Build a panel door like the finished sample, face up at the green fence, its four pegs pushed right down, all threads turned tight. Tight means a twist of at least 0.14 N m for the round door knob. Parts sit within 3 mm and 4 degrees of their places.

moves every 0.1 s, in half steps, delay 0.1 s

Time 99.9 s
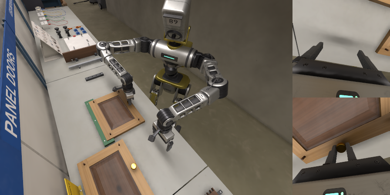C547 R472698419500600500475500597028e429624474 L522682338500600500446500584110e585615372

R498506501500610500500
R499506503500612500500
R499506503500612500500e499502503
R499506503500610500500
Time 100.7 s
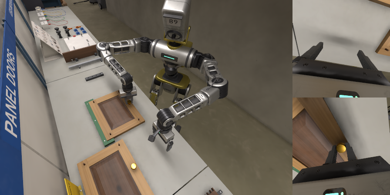C547 R472698419500600499600500507028e428624474 L522682338500600500446500584110e585615372

R501506502502610499500
R501506502502610499500
R501506502500612500500
R501504502500612500500
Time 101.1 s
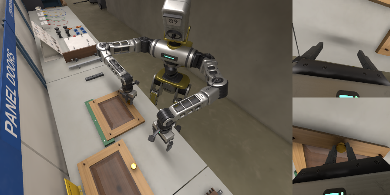C547 R471698419500600500580500439028e428625474 L522682338500600500446500584110e585615372

R501504502502610499500e501502497
R501504502500610500500
R501504502500610500500
R501504502499610498500e502506499
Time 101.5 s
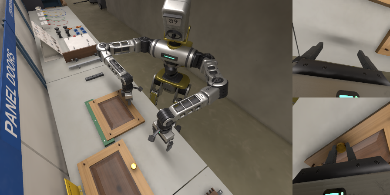C547 R471698419499600500498500400028e428626475 L522682338500600500446500584110e585615372

R501504502499602498500
R501504502500564500500
R501504502500524500500
hold
